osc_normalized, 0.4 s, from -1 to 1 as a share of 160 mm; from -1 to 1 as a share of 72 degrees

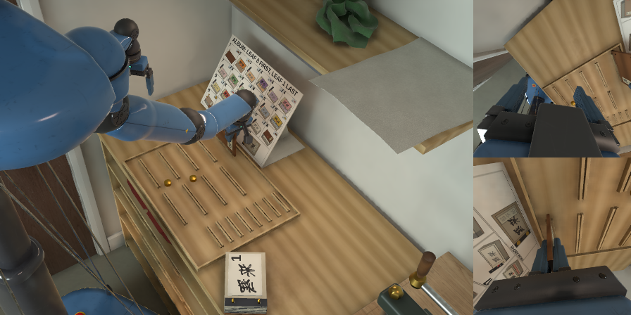R 670 -199 882, 17 30 -94, -87 49 0, 11. L 596 125 1025, 0 0 -100, 26 -96 0, 94. Base. Camera -505 -810 2136, 62 31 -72, 46 -89 1

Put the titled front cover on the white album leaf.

[-0.012, -0.007, 0.151, -0.006, 0.006, 0.011, 0.99, 0.000, 0.000, 0.000, 0.000, 0.000, 0.000, -1.00, 0.000, 0.000, 0.000]
